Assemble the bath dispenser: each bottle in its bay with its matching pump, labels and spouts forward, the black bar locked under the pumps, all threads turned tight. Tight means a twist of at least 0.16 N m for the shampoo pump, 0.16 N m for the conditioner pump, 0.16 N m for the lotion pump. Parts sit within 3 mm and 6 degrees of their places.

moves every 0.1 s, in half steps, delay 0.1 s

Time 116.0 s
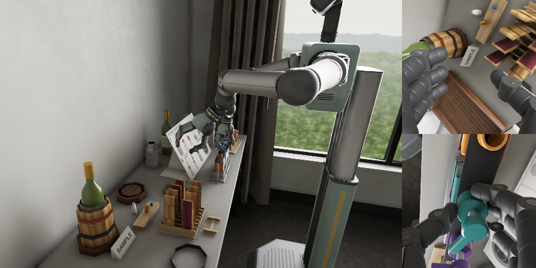C521 R540647593495600501400495504028t500480645i523511644m500525647r477511644e581552650 L489596484438578498577562512048t500534645i523468647m500468647r477468647e565526419

R504504499t500499500
R503502501500508500500t500499500i500502500m500500499r500502500
Rt500498500i500503500m500501500r500503500
Rt500494500i500508501m500505500r500508501
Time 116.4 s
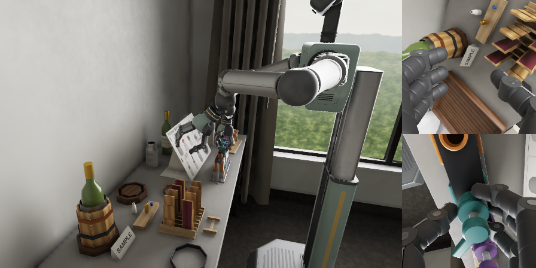C521 R540647593496600503408495540032t500479645i523512644m500528647r477512644e581555649 L489596484438578498577562512048t500534645i523468647m500468647r477468647e565526419

R504498502t500490500i500514502m500508500r500515502
Rt500492500i500513502r500514502
Ri500510501m500503499
Ri500506501m500499500
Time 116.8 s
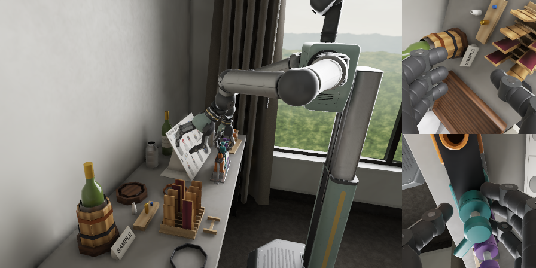C521 R540647593496600503409496540045t500471645i523523646m500534647r477524646e581555649 L489596484438578498577562512048t500534645i523468647m500468647r477468647e565526419

R499486503497500499500m500497500r500503500e492480503
R495458503495500496500m500497500e483450507
R493438504494496494500m500497500e478432507
R498438501497488495500m500497500e482434505
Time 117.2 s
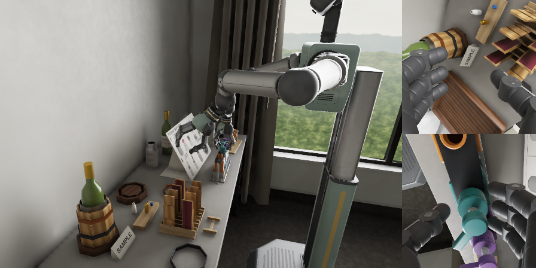C521 R539644593498600501409497540046t500469645i523529647m500533647r477529647e579550650 L489596484438578498577562512048t500534645i523468647m500468647r477468647e565526419

R501452502499464498500m500497500e482432502
R503476501500426500500e485450496
R504492502502400499500e487466492
R503498501502390499500
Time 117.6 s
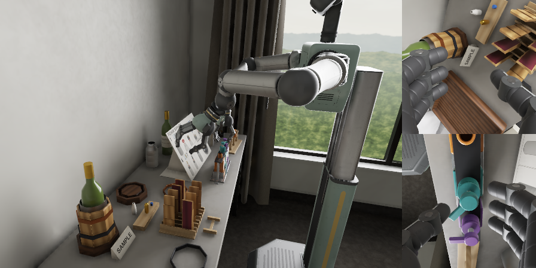C521 R539634593499600500401499512043t500469645i523529647m500530647r477529646e576536651 L489596484438578498577562512048t500534645i523468647m500468647r477468647e566526419

R501498502500386500500
R501498502500390500500
R502500503501390502500e493476493
R503498501501388502500
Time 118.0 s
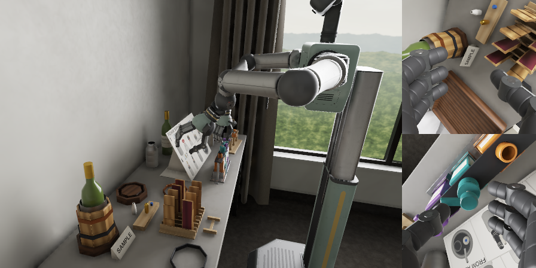C521 R539634593500600500424500435043t500469645i523529647m500530647r477529646e574532650 L489596484438578498577562512048t500534645i523468647m500468647r477468647e565526419

R503498501503386501500
R503498501502388499500
R501498502502388499500
R502498503500388500500
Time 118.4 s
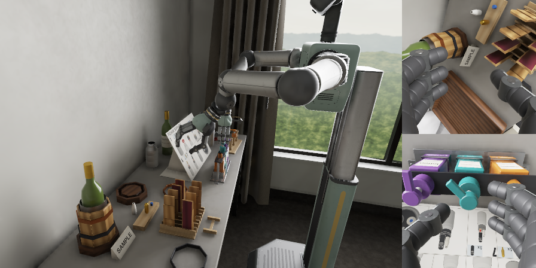C521 R539634593500600500497500400043t500469645i523529647m500530647r477529646e573527648 L489596484438578498577562512048t500534645i523468647m500468647r477468647e565526419

R503500501500388500500
R504498502501388502500
R503498501501388502500e491468482
R501498502502390499500
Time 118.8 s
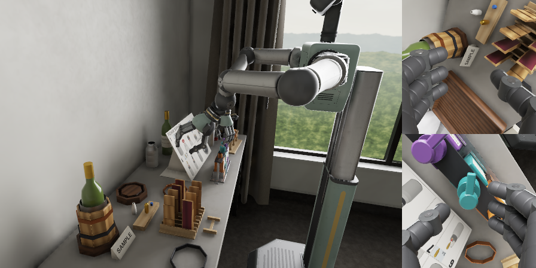C521 R539634593500600500572500431043t500469645i523529647m500530647r477529646e572522647 L489596484438578498577562512048t500534645i523468647m500468647r477468647e565526419

R501498502502388499500
R501498502501388502500
R504498502501388502500e496486491
R504500502502388499500
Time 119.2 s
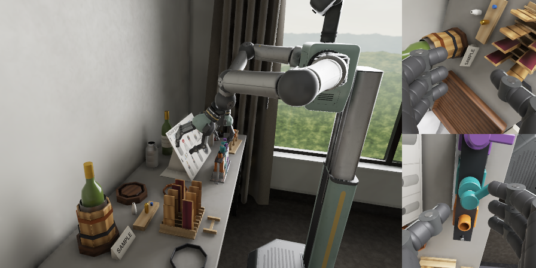C521 R539634593500600500600500507043t500469645i523529647m500530647r477529646e570515643 L489596484438578498577562512048t500534645i523468647m500468647r477468647e566526419

R503500501502388499500e498500497
R503498501501388502500
R504498502500390500500e500500500
R502498503502388499500e501508504
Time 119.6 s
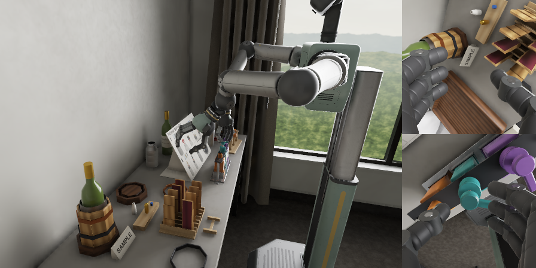C521 R539634593500600500562501578043t500469645i523529647m500530647r477530646e570514642 L489597484438578498577562512048t500534645i523468647m500468647r477468647e565526419

R503500501502388499500
R504500502501388502500e500502500
R503498501501390502500
R503498501502386499500
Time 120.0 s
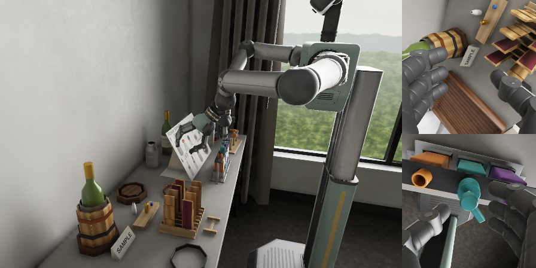C521 R539634593500600500485500599043t500469645i523529647m500530647r477530646e570514642 L489597484438578498577562512048t500534645i523468647m500468647r477468647e565526419

R501502502502400499500
R501518502500430500500
R503534501500456500500
R506550501
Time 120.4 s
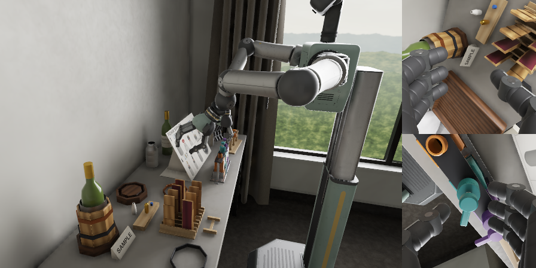C521 R539636593500600500424500565043t500469645i523529647m500530647r477529646e568511638 L489596484438578498577562512048t500534645i523468647m500468647r477468647e566526419

R506552501t500503500i500497500m500497500r500497500
R507534500t500506500i500493500m500493500r500494500
R504514499499500503500t500510500i500490500m500490500r500490500
Rt500511500i500490500m500489500r500489500
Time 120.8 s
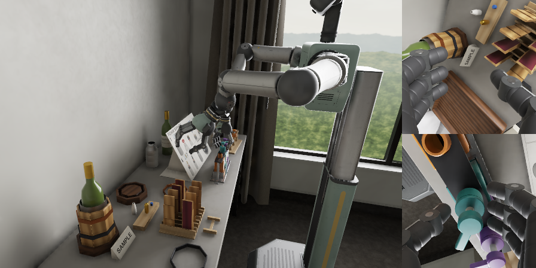C521 R539645593500600500419500559039t500471645i523527647m500527647r477527646e567517636 L489596484438578498577562512048t500534645i523468647m500468647r477468647e565526419

Rt500503499i500499499m500498499r500499499
R503498501t500507497i500499499m500496498r500499499
Rt500513494i500497498m500491496r500498498
R501500502500522500500t500514495r500496499
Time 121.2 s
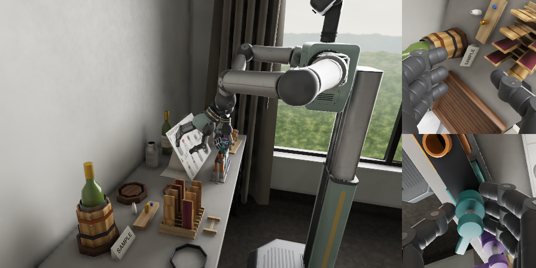C521 R540646593499600500419500559031t500476645i523520646m500525647r477521646e567518636 L489596484438578498577562512048t500534645i523468647m500468647r477468647e566526419

R500500500500568500500t500514495i500493498m500487496r500494498e505530518
R503500501498602501500t500512496m500485496r500495499e512554533
R502500503498614501500m500483496 Le497500502
R502498503497618499500
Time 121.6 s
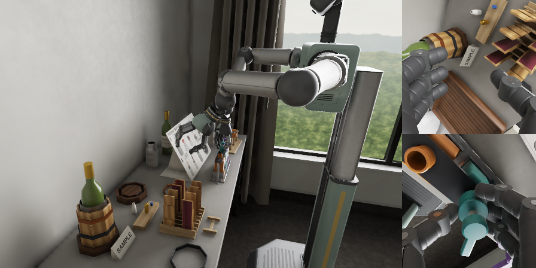C521 R539646592499600500451499587028t500481643i523514644m500526647r477516644e568524640 L489597484438578498577562512048t500534645i523468647m500468647r477468647e565526419

R501500502497616499500r500498500
R501502502500618500500t500512496i500499500m500482495r500498500
R501500502500618500500
R504500502498618501500
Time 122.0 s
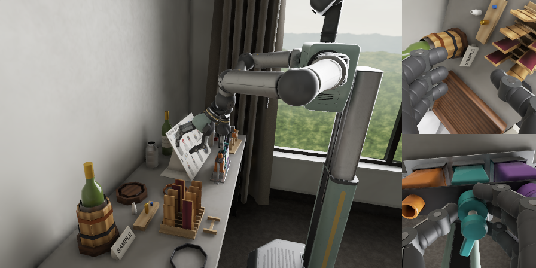C521 R539646593500600501534499594028t500480643i523513644m500526647r477514644e571531644 L489596484438578498577562512048t500534645i523468647m500468647r477468647e565526419

R504500502498616501500
R504500502498614501500
R504500502498616501500e507522503
R506500501500618500500
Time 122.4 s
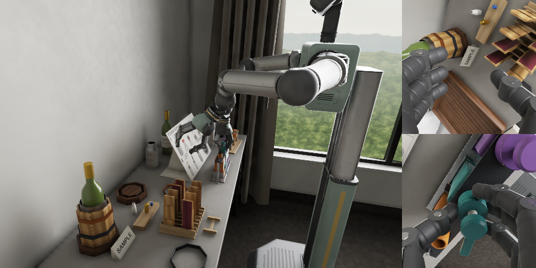C521 R538646593500600501594500534028t500480644i523512644m500525647r477513644e574539647 L489596484438578498577562512048t500534645i523468647m500468647r477468647e565526419

R506500501500616500500
R506500501498616501500
R506500501498616501500e511526505
R506500501498616501500e503512501
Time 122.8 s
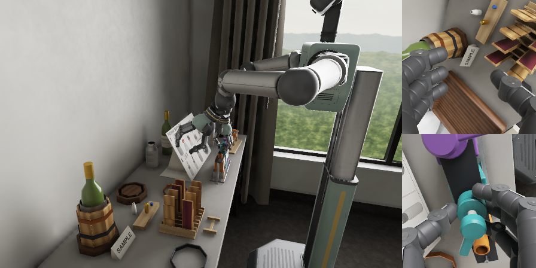C521 R539646593501600500587499450028t500480644i523512644m500525647r477513644e576544648 L489597484438578498577562512048t500534645i523468647m500468647r477468647e566526419

R504500499500614500500e499500498
R504500499500614500500e498500497
R503500501501616502500e499500498
R503500501501616502500t500514495i500499500r500498499e500500500
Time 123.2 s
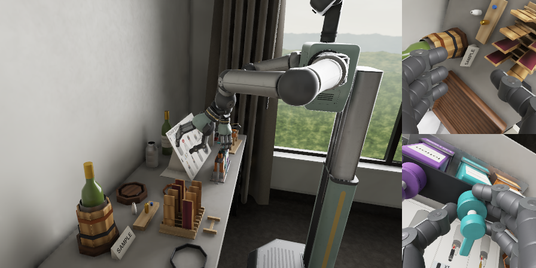C521 R539647593501600499518499402028t500480644i523512644m500525647r477513644e577545648 L489596484438578498577562512048t500534645i523468647m500468647r477468647e566526419

R503500501498616501500e502506499
R503500501498618501500e502506499
R503500501500618500500e502508499
R503500501500616500500e498500497
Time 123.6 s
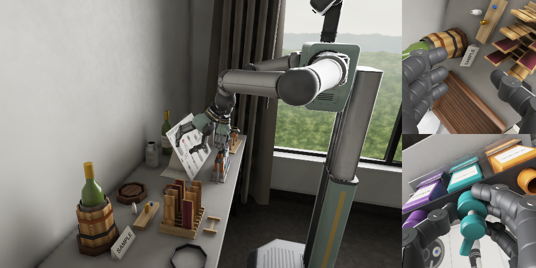C521 R539647593500600499437499423028t500480644i523512644m500525647r477513644e577546649 L489596484438578498577562512048t500534645i523468647m500468647r477468647e565526419

R503500501500618500500
R503500501500614500500t500507498m500490498r500499500e503514498
R504500499500618500500t500501500m500499500r500499500
R503500501500594500500t500499500i500501500m500501500r500501500
